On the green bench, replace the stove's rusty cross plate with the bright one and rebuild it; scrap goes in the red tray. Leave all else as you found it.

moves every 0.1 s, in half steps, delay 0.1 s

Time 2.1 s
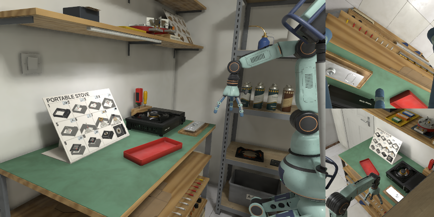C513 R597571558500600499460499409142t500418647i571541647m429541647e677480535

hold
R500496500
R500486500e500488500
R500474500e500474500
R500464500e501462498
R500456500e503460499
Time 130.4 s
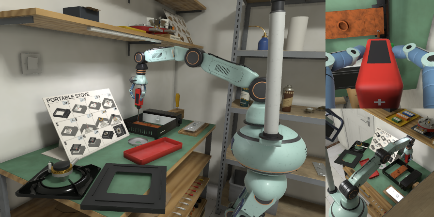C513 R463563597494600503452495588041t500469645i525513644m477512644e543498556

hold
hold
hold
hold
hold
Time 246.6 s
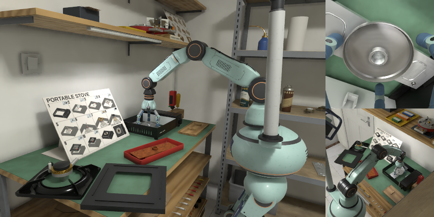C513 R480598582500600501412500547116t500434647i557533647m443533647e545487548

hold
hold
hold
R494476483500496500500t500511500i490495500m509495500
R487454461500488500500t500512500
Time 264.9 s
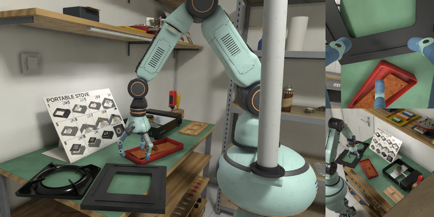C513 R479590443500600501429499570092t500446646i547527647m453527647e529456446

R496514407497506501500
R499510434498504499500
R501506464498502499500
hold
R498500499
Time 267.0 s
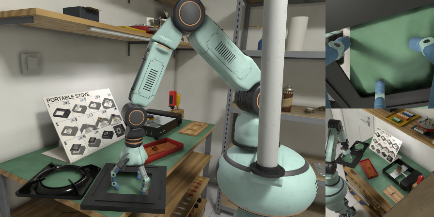C513 R478609421500600500432500573100t500441646i550528647m450529647e516468433

Rt500492500i513508497m489506498
Rt500492500i513508497
Rt500493500i508504499m494503500
Rt500494500m495502500
Rt500494500i502501501m496502500
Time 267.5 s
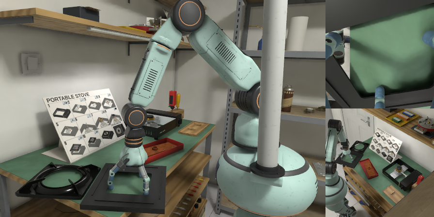C513 R478609421500600500432500573130t500429647i565537645m437537646e516468433

Rt500494499i501501501m494503499
Rt500493498i501501501m493504498
Rt500491497i503502500m492506497
R500500500t500490497i505504499m490508496
R500496500i508506497m489509495
R500476500t500489496i512509495m488511494
R500454500
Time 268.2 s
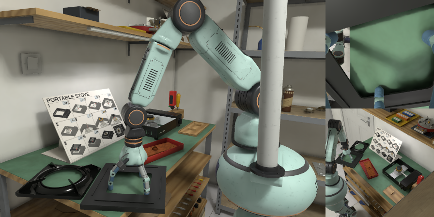C513 R478608421500600500432500573132t500426647i565537647m435537646e516468433

R500442500
R500442500t500492498i512507495m491505497
R500462500i513508494m489506496
Rt500491497m486507494
Rt500489496i513509494
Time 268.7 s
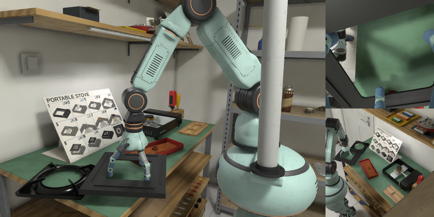C513 R478596421500600500432500573133t500428647i566538647m435538647e524460435

Rt500487496i512509494m486506494
Rt500487495
hold
R502496505
R506490534500494500500
R514482567500486500500
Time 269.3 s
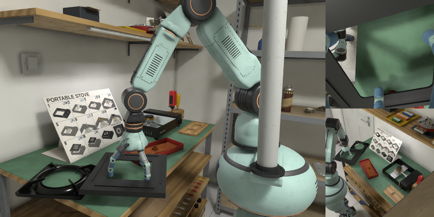C513 R478596422500600500432500573133t500427646i565537647m434536647e524460435

R518474594500482500500
R524470609500480500500
R525470616502478501500
R524470618502478501500
R523468615502480501500
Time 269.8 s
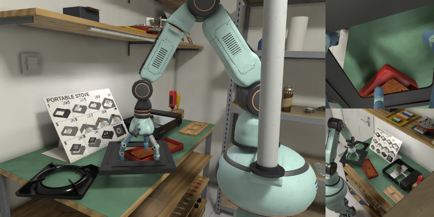C513 R483590447500600499420500560133t500427645i565537647m434536647e531454448

R525468616503480499500
R524470618503478499500
R523470617502478501500
R523470615503480499500
R523470615503480499500
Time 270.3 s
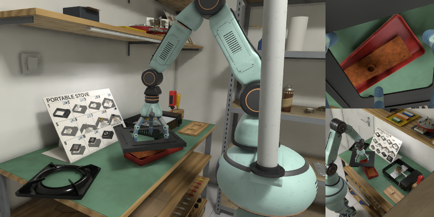C513 R490582478499600499409500542133t500427645i565537647m434536647e541450461

R524474618502478501500
R524478620502478501500
R524480618503478499500
R524478618503478499500
R523480617503480499500
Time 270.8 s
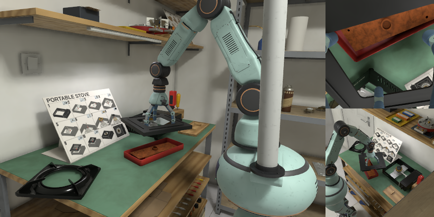C513 R498575513499600499402499520133t500427645i565537647m434536647e546452475

R522480619503480499500
R522480619500478500500
R518480618500478500500
R500480615502478501500
R476480615502478501500
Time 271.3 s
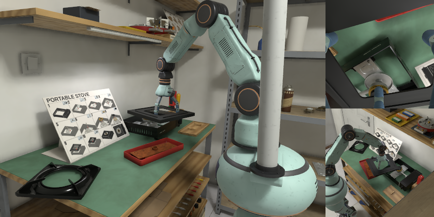C513 R503571542500600499400500501133t500427645i565537647m434536647e547457487

R453482609503478499500
R439486606503478499500
R436502598504480501500
R439526588503482503500
R453558570501484503500
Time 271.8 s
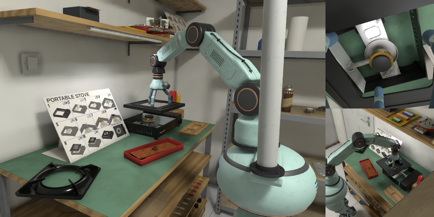C513 R492567571500600499402500480133t500427645i565537647m434536647e539476504

R467582548502490501500
R481580523502496501500
R491560507
R496532500
R498510499501500503500
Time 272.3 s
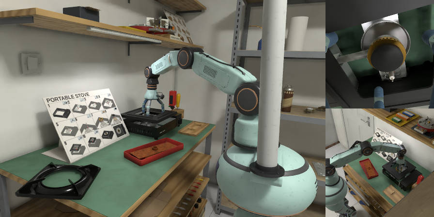C513 R484586583500600499404500472133t500427645i565537647m434536647e532500515

hold
hold
R504504495502498505500
R506508489504498508500
R506512489504500506500
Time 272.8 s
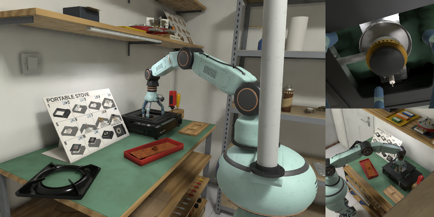C513 R484588582498600500404498471133t500427645i565537647m434536647e533498514

R502516494501500503500
R495512502
R489506507
R490504505498500499500
R495506502499500497500
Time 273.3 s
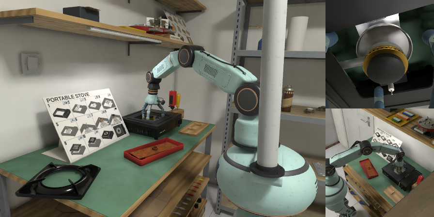C513 R483591582496600502404496471133t500426645i565537647m434536647e532498514

R497512503498500495500
R500514504498500495500
R506512507
R509504510
hold
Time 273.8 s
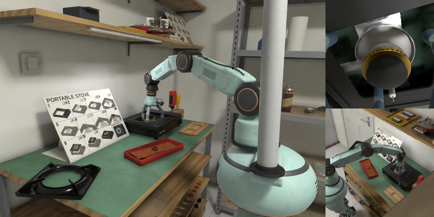C513 R484594583499600500404499471133t500426645i565537647m434536647e532502515

R504500501t500495500i511507495m492507497
Rt500498501i513508494m490509495
Rt500499501m489511494
Rt500497500i514507494m488511494
Rt500493498i514507493m488509493
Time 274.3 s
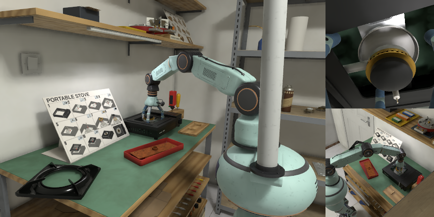C513 R485594583499600500404499471133t500431647i567539646m434539646e532503516

Rt500498499i494496500m506495500
Rt500507499i489493500m510492500
Ri488494501m512492501
Ri488494501m512492501
R500498500t500504500i489494500m511493500
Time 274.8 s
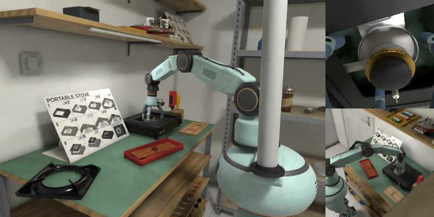C513 R484594583499600500404499471114t500437647i558533647m444533646e532502516

R491474497i490494500m504497500
R481448489t500504500i496498500m504497500
R479430477500502500500t500506500i497498500
R478426462t500504501i489494500m512493500
R467452432500504500500t500501500i499499500m502499500
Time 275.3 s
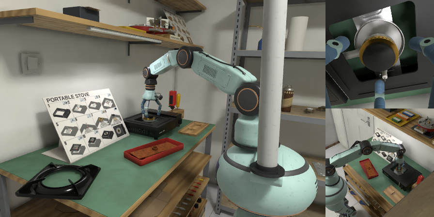C513 R481582580499600500404499472095t500444647i548528647m452527647e531498513

R457484403498506499500t500501500i497498500m503499500
R451498390498506499500i504502500m496503500
R451500390500506500500m497502500
R453500391500506500500t500501500
R452500393498508499500
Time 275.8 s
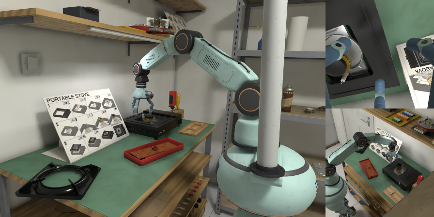C513 R467578550499600500403499477091t500445647i546526647m454527647e526480496

R452502393498508499500
R451506390500506500500
R451508390500506500500
R453512391498506499500
R453514391498506499500
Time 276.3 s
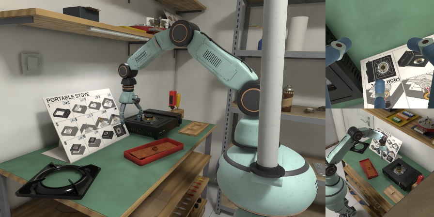C513 R455580523500600501401500484091t500446647i546527647m453527647e521475484

R451514392499506502500
R452514395499506502500
R452514393498506499500
R452514393498508499500
R453514391499508502500
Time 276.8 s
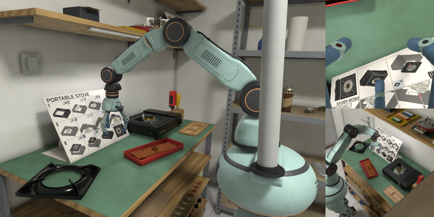C513 R442584494500600500401500490091t500446647i546527647m453527647e514476471

R454516393499506502500
R452514393499506502500
R451514390500506500500
R451514390500506500500
R451516390497506501500
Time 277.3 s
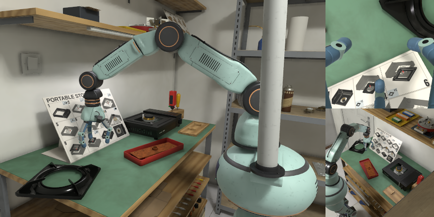C513 R429588464501600501400501496091t500446647i546527647m453527647e506482457

R452514393497506501500
R452514393499508502500
R454514395499506502500
R462512413500504500500
R471510434500504500500
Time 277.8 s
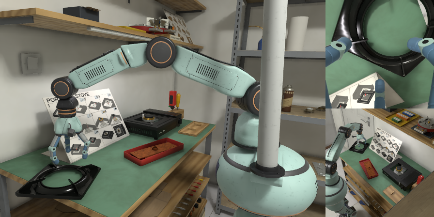C513 R415592433501600501400501502091t500446647i546527647m453527647e497500439

R484506464
hold
hold
hold
hold
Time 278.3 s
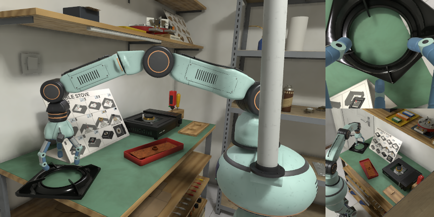C513 R413593429500600500400500504091t500446647i546527647m453527647e495504437

R501522498
R503544497500498500500
R503556497
R501556498
R500548500
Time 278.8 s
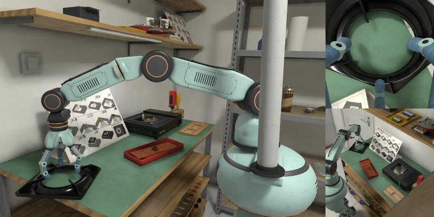C513 R413603428501600500400501503091t500446647i546527647m453527647e494509436

R500538500
R500520500
hold
hold
hold
hold
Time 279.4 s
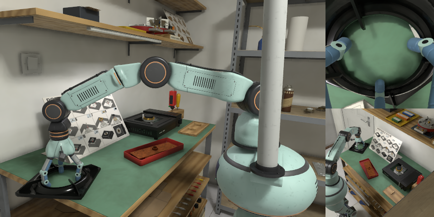C513 R414608428500600500400500503091t500446647i546526647m453527647e493512436

Rt500489500i512507500m490506500
Ri514508499
Ri515509499m490505500
Rt500490499i517509498m489506499
Rt500489498i518510497m487507498
Rt500487498i520511496m485508498
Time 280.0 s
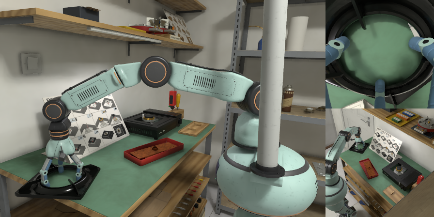C513 R413608428500600500400500503096t500443648i548528648m452529648e493511436

Rt500485498i521511495m483508497
Rt500484497i522512494m482509496
Rt500482497i524513494m480510496
Rt500481496i526514493m479511495
Rt500479496i527515492m477512495
Rt500477496i529516491m475513494
Rt500475495i530517490m474513493
Rt500474495i532518489m472514492
Ri533518488m471515491
Rt500473494i535519488m469516491
Rt500473494i536520487m468517490
Rt500472493i537521486m466518489
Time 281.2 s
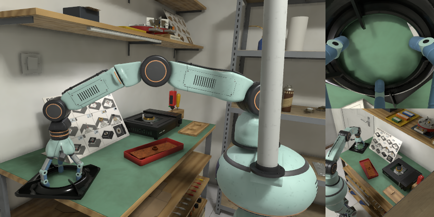C513 R413608428499600500400499503097t500442647i549528648m451528648e493511436

Rt500471493i539522485m465519488
Ri540523484m464520487
Rt500470492i541523483m462521486
Rt500469492i542524482m461521485
Ri544525481m460522484
Rt500468491m458522483
Rt500467491m457523482
Rm456524481
Rt500466491
Rt500466490
Rt500465490
hold
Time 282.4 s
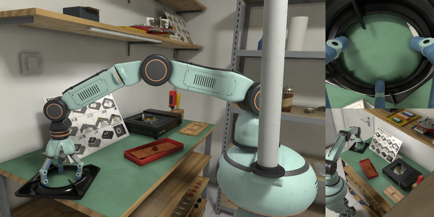C513 R413608428499600500400499503098t500442646i549529648m451529648e494510436

hold
Ri544524480
hold
Rm456523480
hold
hold
hold
Rm455523481
hold
hold
hold
hold
hold
Ri545523480
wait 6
R500490500
R500464500
R502446501i545523481
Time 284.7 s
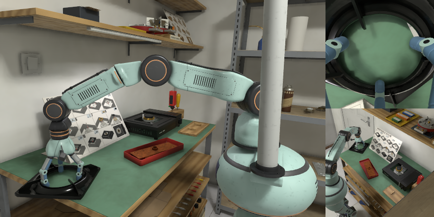C513 R413606428499600500400499503100t500441646i550529647m450528648e494509436

R502442501i544523481
R500456500
hold
R500496500
Rm457524481
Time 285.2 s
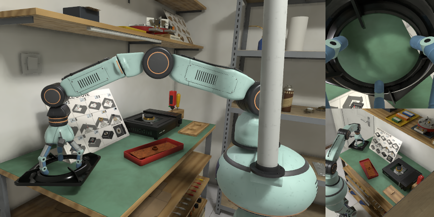C513 R413596428500600500400500503100t500441646i550528647m450528648e495505436

Ri543524481
hold
Rm457525481
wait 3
Ri543525481
hold
Rt500467491
R500496500m458526481
R506472507
R512440515
R521410525499502502500
R528396534500504500500
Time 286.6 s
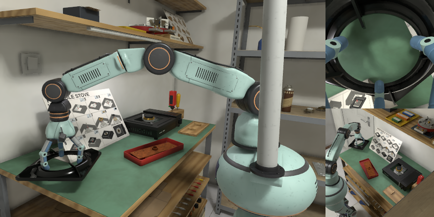C513 R414590430500600500400500503100t500441646i550528647m450528648e497499437

R543418552500506500500
R559456575500508500500
R573482591500508500500
R575494596500510500500
R574498594501510498500i542525481
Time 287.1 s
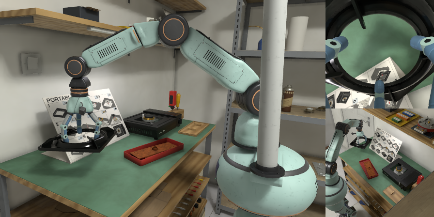C513 R428573446499600500400499509100t500441646i550528647m450528648e509476446

R574500594501508498500m458526481
R574500594500508500500
R574498594500510500500
R574498594501510498500t500467492i542525481
R576500594503510499500m458526481
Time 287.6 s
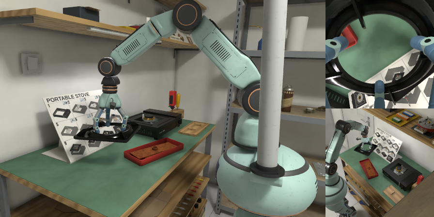C513 R448574472498600500402498517100t500441646i550529647m450529648e522463458

R571500595502510501500
R566498597500510500500i542526481
R553498605501508498500
R539500615503510499500
R524500618502510501500
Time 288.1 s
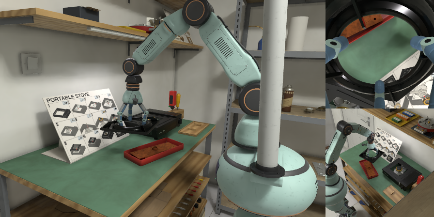C513 R467574499497600500403497526100t500441646i550529647m450529648e531458469

R519500616500510500500
R518500618500510500500
R516500619502508501500m459526481
R516498619502508501500
R516500617502510501500
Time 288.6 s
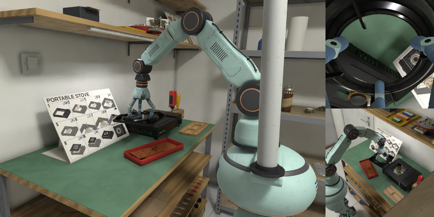C513 R473574531497600500406497534100t500442646i550529647m450529648e532465484

R517500620502510501500
R517500620502510501500
R516500617502510501500
R517502620501510503500
R516508602501508503500
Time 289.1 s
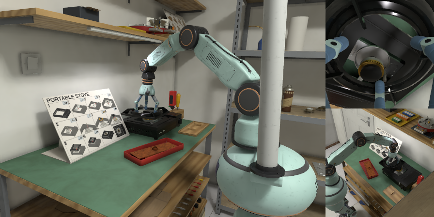C513 R478574564497600501410497543100t500442646i550529647m450529648e532479501

R511516579502506501500
R506514547502504501500
Rt500466491
hold
hold
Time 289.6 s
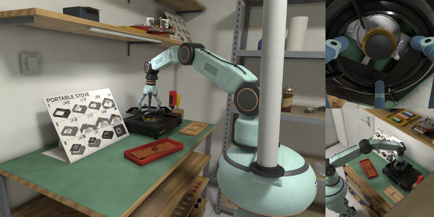C513 R481577582496600501412496547100t500442646i550529647m450529647e533494512

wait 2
R500498500
hold
R499502502502500501500
R499520504506500502500
R496536505507500503500
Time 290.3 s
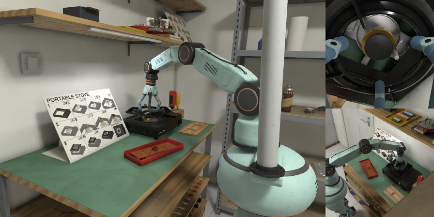C513 R481577582495600502412495547100t500442646i550529647m450529647e533493512

R496538505507500503500
R496530505506500502500m458526481
R499518502
R501512498
R502506494
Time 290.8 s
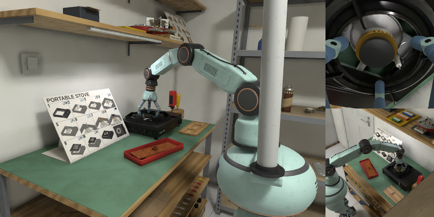C513 R480586583493600507412491547100t500442646i550529647m450529648e532495512

R504502489
R504500489
R502500490
R500504494498500499500
R500508500496500499500
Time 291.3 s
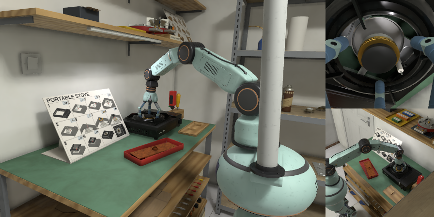C513 R481587581494600506412491547100t500442646i550529647m450529648e532493511

R499508504494500498500
R499508504494500498500
R498504506
R500502506
R498502506
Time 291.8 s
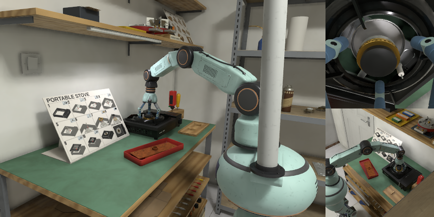C513 R480588581495600502412495547100t500442646i550529647m450529648e531498513

R497502507
hold
hold
hold
hold
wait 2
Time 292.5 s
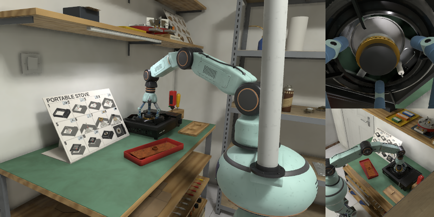C513 R480588582495600502412495547100t500442646i550529647m450529648e531499514

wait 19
Rt500467492
hold
hold
hold
hold
hold
hold
hold
hold
hold
Ri541526481
hold
hold
hold
hold
hold
hold
hold
hold
hold
hold
hold
hold
hold
hold
R500494500502500501500
R501488498506500502500
R499484497507500503500
R498486499507500503500
R498496499
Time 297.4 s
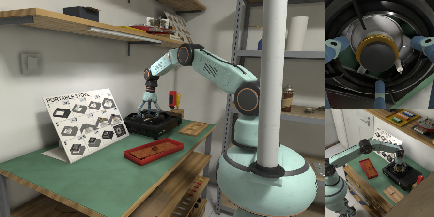C513 R480586582494600506412492547100t500442646i550529647m450529648e532495512

R500504500
R501504496
R503502493
R502500488t500466491
R504500489
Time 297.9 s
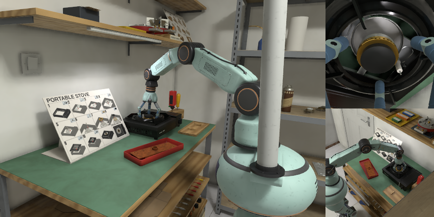C513 R480587581494600506412492547100t500442646i550529647m450529648e532493511

R503500493i542526481
hold
R500504500498500499500i542525481
R499508502496500499500
R499510502494500498500
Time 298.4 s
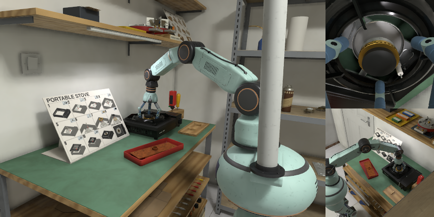C513 R481587580494600505412493547100t500442645i550530647m450530648e532492511

R499508502494500498500
R499504504
R499504504
R498504506
R498502506
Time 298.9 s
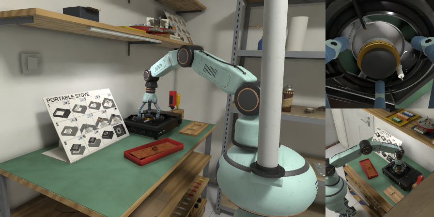C513 R480588580495600502412495547100t500442645i550530647m450530648e531496513

hold
R499502502m458525481
Ri542524481
hold
Rt500466492
hold
hold
hold
hold
hold
hold
Rm458524481
hold
hold
hold
hold
hold
hold
hold
hold
hold
hold
Rm457524481
hold
hold
hold
hold
Ri543524481
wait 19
Rm457523481
hold
hold
hold
hold
hold
R501502503
R504502506
